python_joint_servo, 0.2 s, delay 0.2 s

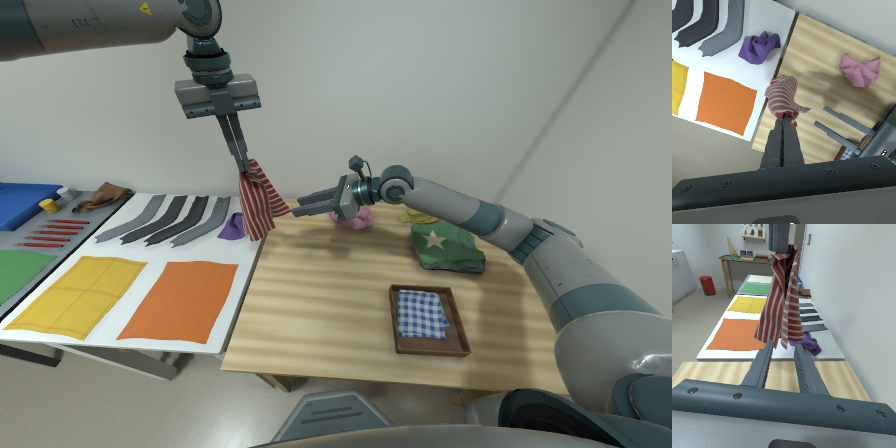R joints 58 39 -63 116 77 -39 -5, 595 37 247, 26 88 -40, 95 -30 -5, 36. L joints 118 31 -102 95 -66 91 82, 602 149 383, 0 0 -100, 34 -94 -1, 2. Torso joints 735. Base. Camera 136 -9 660, 68 -8 -73, -11 -99 0
right.servo_j([1.012, 0.673, -1.097, 2.026, 1.338, -0.687, -0.079])
right.gripper.move(0.036)
left.servo_j([2.061, 0.537, -1.780, 1.662, -1.154, 1.590, 1.428])
left.gripper.move(0.002)
torso.move(0.735)
base.move(0.000, 0.000, 0.000)

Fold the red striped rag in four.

right.servo_j([1.003, 0.600, -1.117, 1.973, 1.277, -0.684, -0.060])
left.servo_j([2.061, 0.538, -1.780, 1.662, -1.154, 1.589, 1.429])
base.move(0.000, 0.000, 0.001)
